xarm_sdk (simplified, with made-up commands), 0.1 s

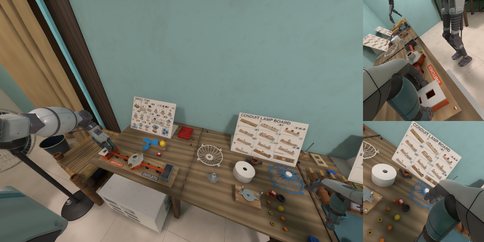R 494 -430 991, -7 0 -100, 100 0 -7, 119, tips 21 -14 152, 30 130 154, 6 130 154. L 489 721 884, 3 1 -100, 0 100 1, 52, tips 22 -21 153, 34 -94 155, 9 -94 154. Base. Camera 126 29 1551, 76 27 -60, 34 -94 0
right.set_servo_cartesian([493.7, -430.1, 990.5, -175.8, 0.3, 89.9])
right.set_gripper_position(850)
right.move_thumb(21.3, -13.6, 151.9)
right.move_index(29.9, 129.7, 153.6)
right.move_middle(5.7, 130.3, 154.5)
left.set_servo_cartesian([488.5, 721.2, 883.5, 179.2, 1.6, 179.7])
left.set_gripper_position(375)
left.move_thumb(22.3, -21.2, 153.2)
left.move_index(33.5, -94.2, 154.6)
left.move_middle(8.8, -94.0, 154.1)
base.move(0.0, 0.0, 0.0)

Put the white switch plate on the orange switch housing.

right.set_servo_cartesian([494.2, -430.0, 990.3, -175.8, 0.3, 89.9])
right.move_thumb(21.2, -13.5, 151.9)
right.move_index(30.0, 129.5, 153.6)
right.move_middle(5.7, 130.2, 154.5)
left.set_servo_cartesian([488.7, 718.4, 879.2, 179.4, 1.3, 179.3])
left.set_gripper_position(271)
left.move_thumb(23.6, -40.4, 150.1)
left.move_index(32.8, -84.7, 153.4)
left.move_middle(8.5, -85.3, 151.7)
base.move(0.1, -0.1, 0.0)
